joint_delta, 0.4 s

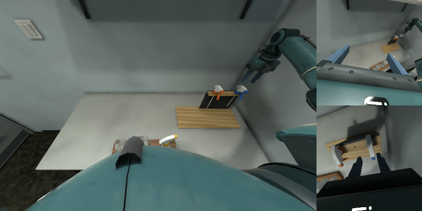R joints 70 63 -53 51 72 -99 -4, 481 -599 302, 2 1 -100, -22 -97 -2, 42. L joints 29 68 41 107 -66 101 -12, 343 399 619, 65 -63 -42, -70 -71 -2, 110. Torso joints 493. Base. Head -11 50. Camera 105 -15 657, 64 -13 -76, -19 -98 0

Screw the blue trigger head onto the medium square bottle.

R506486494469486510470500 L500500500500500500500500 B500500500
